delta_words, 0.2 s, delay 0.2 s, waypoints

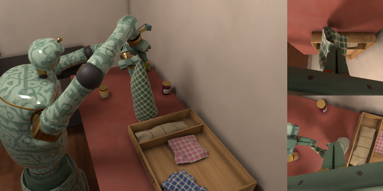R 0 537 1005, 32 90 29, 76 -6 -65, 2. L -57 714 1103, 31 73 -61, 95 -18 26, 2. Base. Camera 906, 0 60 80, 100 1 0

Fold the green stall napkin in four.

R right 3 down 2 near 4 tipaway 4 cw 15 tipleft 3 close 1 L left 2 up 7 away 9 tipaway 3 ccw 1 close 2 B500500500
